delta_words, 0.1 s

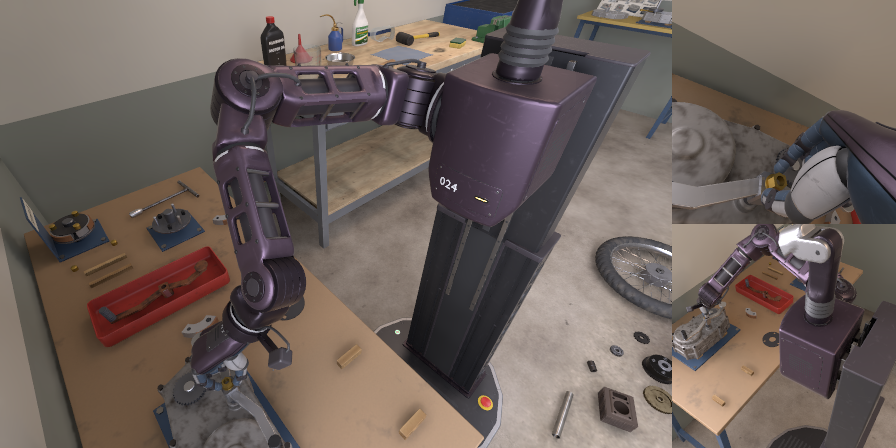R -169 523 237, 2 100 -4, -97 1 -25, 8, tips 12 24 104, 14 52 105, 6 38 53, -8 35 48, -18 34 44. Base. Camera 1490, -1 66 75, 100 1 0

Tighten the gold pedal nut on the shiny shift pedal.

R left 1 ccw 32 open 1t500502501i499500501m500499508r500499505l501499505 B500500500
